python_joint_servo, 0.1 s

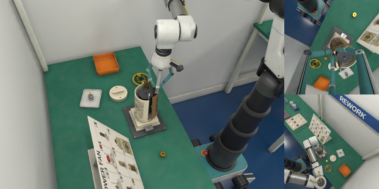R joints 61 53 -77 133 69 -94 74, 423 -171 224, 1 0 -100, 100 5 1, 16, tips 0 -3 197, 16 13 199, -16 13 199. Torso joints 535. Base. Camera 701 428 979, -20 -60 -78, -96 29 3
arm.servo_j([1.056, 0.929, -1.348, 2.325, 1.207, -1.636, 1.297])
arm.gripper.move(0.016)
arm.move_thumb(0.000, -0.003, 0.197)
arm.move_index(0.016, 0.013, 0.199)
arm.move_middle(-0.016, 0.013, 0.199)
torso.move(0.535)
base.move(0.000, 0.000, 0.000)

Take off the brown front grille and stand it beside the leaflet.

arm.servo_j([1.037, 0.965, -1.348, 2.413, 1.198, -1.646, 1.348])
arm.gripper.move(0.014)
arm.move_thumb(0.000, 0.005, 0.194)
arm.move_index(0.015, 0.009, 0.199)
arm.move_middle(-0.015, 0.008, 0.199)
